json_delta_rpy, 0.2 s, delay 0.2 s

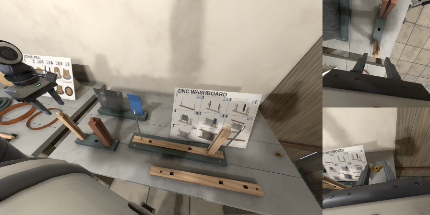R 496 -431 332, 82 39 -41, 43 -90 0, 35. L 223 562 277, 0 0 -100, -97 -23 0, 50. Base. Head 24 45. Camera 114 33 585, 65 29 -70, 41 -91 0

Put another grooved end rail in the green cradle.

{"right": {"grip": 0.23}, "left": {"position": {"x": -0.4, "y": 0.5, "z": -1.0}}}
